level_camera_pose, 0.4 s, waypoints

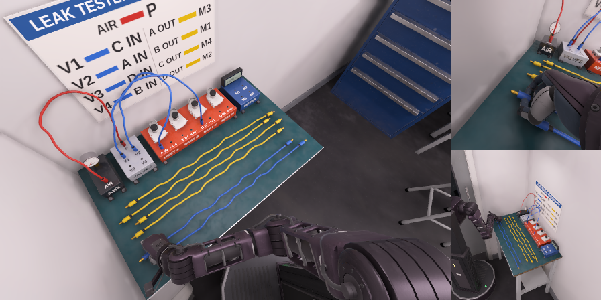R -209 721 -4, -34 90 -27, -62 1 79, 0, tips 15 30 89, 16 49 91, 5 36 54, -8 34 49, -16 31 46. Base. Camera 1525, 3 89 45, 100 -4 0
R448680249466590473438501579000t500500500i500500500m500500500r500500500l500500500 B500500500

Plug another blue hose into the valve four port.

R447667255475593472424499565000t502518489i503482488r500499500l501500500
